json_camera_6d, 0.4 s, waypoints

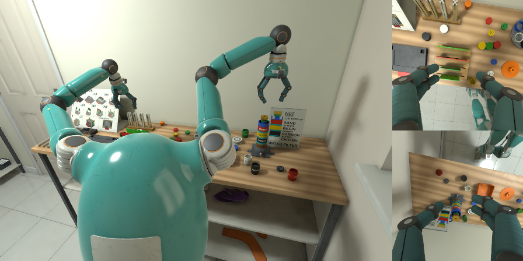R 312 -131 860, 6 87 49, -100 2 8, 52, tips 0 -35 146, 12 34 147, -12 34 147. L -376 -131 1151, 12 72 69, 97 5 -23, 70, tips 0 44 145, 12 -43 146, -12 -43 146. Base. Camera 708, -6 -87 -49
{"right": {"position": [0.312, -0.131, 0.860], "rotation": [-0.062, 0.489, -0.870, -0.996, 0.022, 0.083], "gripper": 0.052, "thumb": [0.000, -0.035, 0.146], "index": [0.012, 0.034, 0.147], "middle": [-0.012, 0.034, 0.147]}, "left": {"position": [-0.376, -0.131, 1.151], "rotation": [0.197, -0.695, 0.692, 0.973, 0.050, -0.227], "gripper": 0.070, "thumb": [0.000, 0.044, 0.145], "index": [0.012, -0.043, 0.146], "middle": [-0.012, -0.043, 0.146]}, "base": [0.000, 0.000, 0.000]}

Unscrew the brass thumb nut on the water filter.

{"right": {"position": [0.314, -0.132, 0.858], "rotation": [-0.062, 0.493, -0.868, -0.996, 0.021, 0.083], "gripper": 0.052, "thumb": [0.000, -0.035, 0.146], "index": [0.012, 0.034, 0.147], "middle": [-0.012, 0.034, 0.147]}, "left": {"position": [-0.375, -0.132, 1.149], "rotation": [0.197, -0.695, 0.691, 0.973, 0.052, -0.226], "gripper": 0.070, "thumb": [0.000, 0.044, 0.146], "index": [0.012, -0.042, 0.146], "middle": [-0.012, -0.042, 0.146]}, "base": [-0.008, 0.031, 0.179]}
